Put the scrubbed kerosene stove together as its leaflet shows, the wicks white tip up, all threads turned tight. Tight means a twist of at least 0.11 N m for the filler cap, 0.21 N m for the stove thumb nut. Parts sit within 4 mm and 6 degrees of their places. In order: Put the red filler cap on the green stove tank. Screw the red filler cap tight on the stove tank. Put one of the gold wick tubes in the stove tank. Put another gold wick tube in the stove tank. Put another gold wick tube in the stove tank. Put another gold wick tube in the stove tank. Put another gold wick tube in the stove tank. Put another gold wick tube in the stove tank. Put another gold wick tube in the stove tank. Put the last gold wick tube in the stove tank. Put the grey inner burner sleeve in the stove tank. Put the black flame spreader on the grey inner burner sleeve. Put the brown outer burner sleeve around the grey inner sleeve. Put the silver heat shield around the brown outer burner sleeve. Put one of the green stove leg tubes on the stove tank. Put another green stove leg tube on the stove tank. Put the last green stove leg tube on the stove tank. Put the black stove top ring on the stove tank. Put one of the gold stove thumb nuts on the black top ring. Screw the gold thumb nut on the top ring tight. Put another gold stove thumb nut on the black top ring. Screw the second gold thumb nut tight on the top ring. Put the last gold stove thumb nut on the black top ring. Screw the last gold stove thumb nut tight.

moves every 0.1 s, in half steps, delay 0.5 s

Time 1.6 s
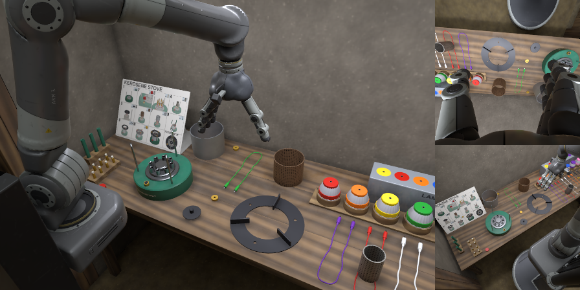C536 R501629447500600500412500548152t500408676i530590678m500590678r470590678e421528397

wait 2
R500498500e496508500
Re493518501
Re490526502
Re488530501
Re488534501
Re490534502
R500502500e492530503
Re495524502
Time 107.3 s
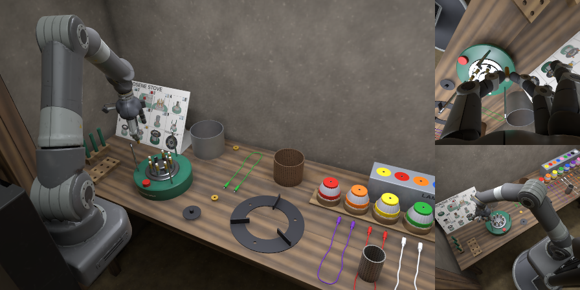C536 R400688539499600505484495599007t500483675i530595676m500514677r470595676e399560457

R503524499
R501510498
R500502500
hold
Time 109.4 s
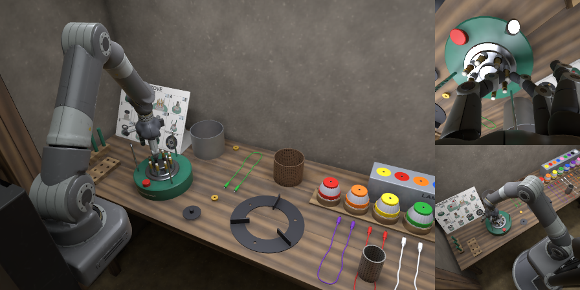C536 R416708532498600504464496593007t500483675i530595676m500514677r470595676e410567463

Rt500495500m500504500
Rt500495500i500514493m500505500r500514492
Ri500517491m500504500r500517491
Rt500497501i500517490r500519488
R500496500i500516489m500502501r500516489
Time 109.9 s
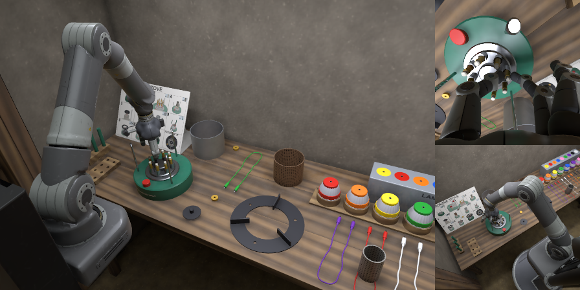C536 R416709532498600504464496593011t500482675i530595676m500516677r470595676e410567463

R500474500i500513490r500512490
R501446498i500509492r500508493
R501422498i500505496
R501410498r500503498
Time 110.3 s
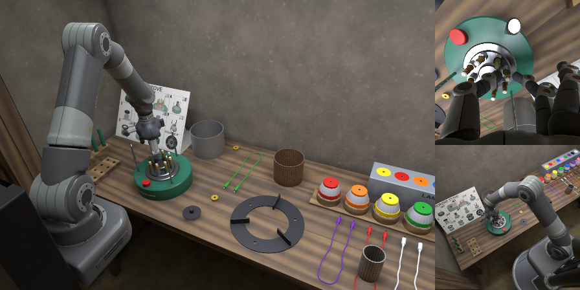C536 R416709532498600504464496593020t500477675i530608669m500521677r470609669e410567463

R500412500i500501499
R500420500
R500434500i500501499
R500450500i500505496
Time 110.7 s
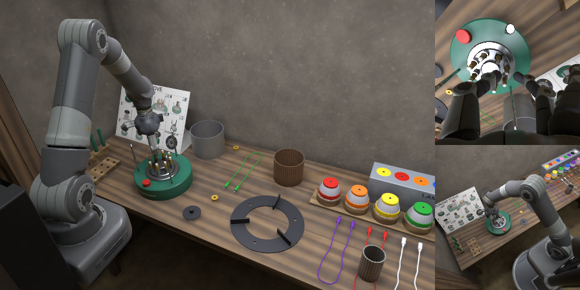C536 R416700532498600504464495593024t500476676i530622659m500523678r470623658e409564460

R500468500i500505496
R502482501i500502498
R502492501
R500498500
